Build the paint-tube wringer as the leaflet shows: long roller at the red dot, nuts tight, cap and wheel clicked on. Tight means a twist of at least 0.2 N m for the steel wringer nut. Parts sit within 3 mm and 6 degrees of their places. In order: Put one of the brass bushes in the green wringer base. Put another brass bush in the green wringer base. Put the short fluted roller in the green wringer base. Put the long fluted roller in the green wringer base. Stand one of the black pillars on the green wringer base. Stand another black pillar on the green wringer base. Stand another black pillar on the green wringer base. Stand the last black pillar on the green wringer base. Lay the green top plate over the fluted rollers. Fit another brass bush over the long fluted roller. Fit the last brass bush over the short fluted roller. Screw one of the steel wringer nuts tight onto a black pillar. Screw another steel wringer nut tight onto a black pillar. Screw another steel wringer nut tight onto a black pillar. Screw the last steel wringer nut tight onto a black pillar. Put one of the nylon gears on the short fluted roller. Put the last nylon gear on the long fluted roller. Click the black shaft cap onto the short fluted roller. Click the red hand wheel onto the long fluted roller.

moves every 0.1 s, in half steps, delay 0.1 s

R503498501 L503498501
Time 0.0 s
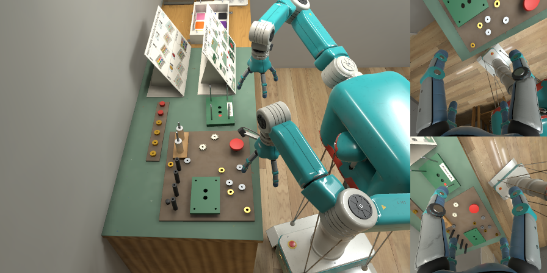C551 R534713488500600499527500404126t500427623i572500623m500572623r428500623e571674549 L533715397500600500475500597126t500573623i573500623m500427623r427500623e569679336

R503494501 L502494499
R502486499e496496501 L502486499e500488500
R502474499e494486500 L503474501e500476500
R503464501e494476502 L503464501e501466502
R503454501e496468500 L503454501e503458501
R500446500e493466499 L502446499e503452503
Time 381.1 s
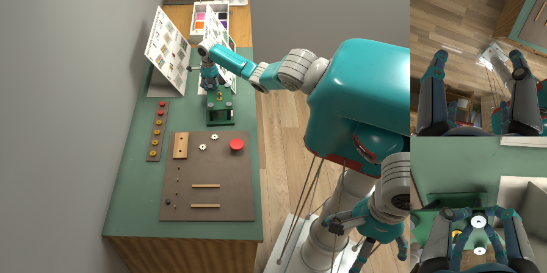C551 R487764541500600500571500570035t500476623i524500623m500524623r476500623e541713494 L567666317500600500412500548126t500573623i573500623m500427623r427500623e637629302

R500470500500498500500
R499460497500492500500
R496458494500484500500
R495466487500474500500
R493476477500466500500e503504499
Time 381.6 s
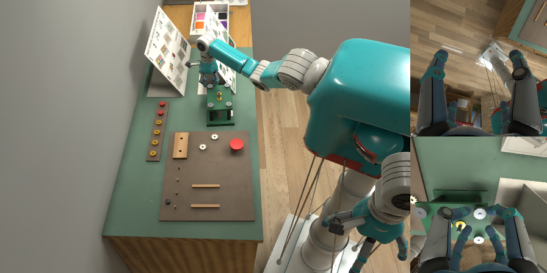C551 R486756540500600500567500574041t500473623i527500623m500527623r473500623e541711495 L567666317500600500412500548126t500573623i573500623m500427623r427500623e637629302

R489484471498462499500
R488486468498460499500
R491488467500462500500
R492492465500462500500
R492494465500462500500
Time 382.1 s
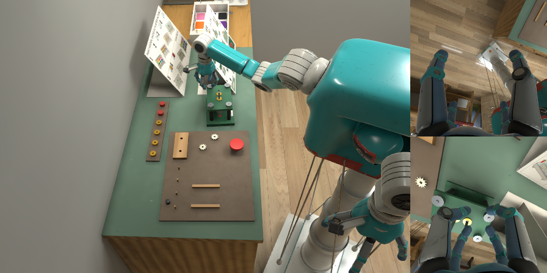C551 R483752532500600500535500594041t500473623i527500623m500527623r473500623e543712495 L567666317500600500412500548126t500573623i573500623m500427623r427500623e637629302

R492496465498462499500e518490513
R494498464498462499500e528478526
R496498465500462500500e523480522
R497500463500462500500e515492509
R497500463498462499500e510500502
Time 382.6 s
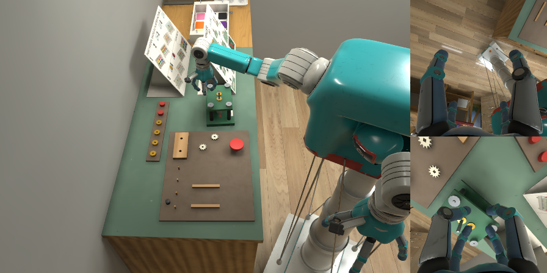C551 R481751522500600501500499600041t500473623i527500623m500527623r473500623e548710498 L568666317500600500412500548126t500573623i573500623m500427623r427500623e637629302

R499502464498460499500
R501502465500460500500
R501502465500462500500
R503504464498464499500
R503506464498462499500
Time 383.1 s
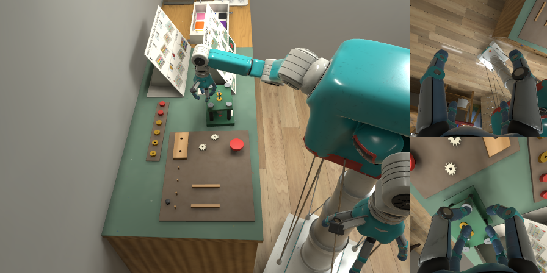C551 R481752512500600501465499594041t500473623i527500623m500527623r473500623e551710498 L567666317500600500412500548126t500573623i573500623m500427623r427500623e637629302

R503506464500462500500
R505508465500462500500
R510510465498462499500
R510510465498462499500
R511510466500462500500
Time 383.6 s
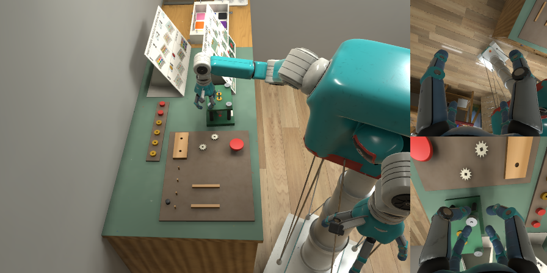C551 R483755503500600500434500575041t500473623i527500623m500527623r473500623e554710498 L567666317500600500412500548126t500573623i573500623m500427623r427500623e637629302

R511514466500462500500
R513516466500462500500
R513516466498460499500
R514518469498462499500
R516524470500462500500
